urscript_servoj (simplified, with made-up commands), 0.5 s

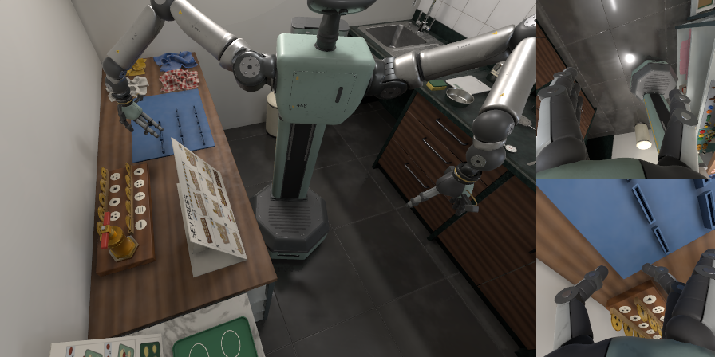R joints 46 131 -98 93 -44 25 -18, 20 -743 897, 0 0 -100, 19 98 0, 50, tips 0 -35 145, 23 102 130, 0 32 147, -23 102 129. L joints -23 131 17 121 -59 25 -127, 434 372 1015, 0 0 -100, 0 -100 0, 126, tips 0 76 145, 23 -74 147, 0 -74 147, -23 -74 147. Torso joints 715. Base. Camera 890 -183 1706, -61 2 -79, -2 100 4
right: servoj([0.8039, 2.2909, -1.7189, 1.6272, -0.7683, 0.4334, -0.3224])
right: rq_move(154)
right: set_thumb([0.000, -0.035, 0.145])
right: set_index([0.023, 0.102, 0.130])
right: set_middle([0.000, 0.032, 0.147])
right: set_ring([-0.023, 0.102, 0.129])
left: servoj([-0.4035, 2.2892, 0.2955, 2.1155, -1.0329, 0.4433, -2.2169])
left: rq_move(0)
left: set_thumb([0.000, 0.076, 0.145])
left: set_index([0.023, -0.074, 0.147])
left: set_middle([0.000, -0.074, 0.147])
left: set_ring([-0.023, -0.074, 0.147])
set_torso([0.715])
set_base([0.000, 0.000, 0.0000])

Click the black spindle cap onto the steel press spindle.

right: servoj([1.0307, 2.3116, -2.0073, 1.3999, -0.7641, 0.4834, -0.0750])
right: rq_move(153)
right: set_index([0.023, 0.103, 0.129])
left: servoj([-0.4056, 2.2904, 0.2961, 2.1146, -1.0322, 0.4429, -2.2166])
set_base([0.000, 0.000, -0.0001])
